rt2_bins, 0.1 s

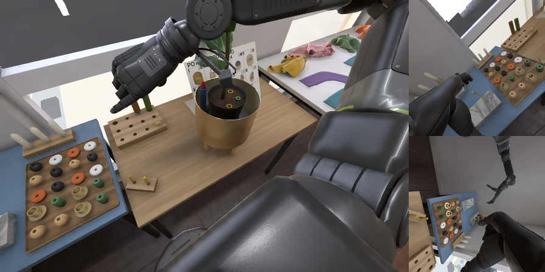R 396 -99 425, 63 21 -74, -32 95 0, 68, tips 15 -10 124, 15 102 125, 6 43 75, -10 40 67, -22 39 61. L 372 403 339, 0 0 -100, -97 26 0, 96, tips 14 31 112, 21 -124 112, 4 -125 113, -13 -125 110, -29 -121 89. Base. Head -36 52. Camera 63 -43 678, 48 -36 -80, -59 -81 2

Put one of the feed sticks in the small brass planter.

0 123 119 126 126 136 114 121 128 131 128 128 126 128 128 128 128 128 128 128 128 128 128 128 128 128 128 128 128 0 128 128 128 128 128 128 128 128 128 128 128 128 128 128 128 128 128 128 128 128
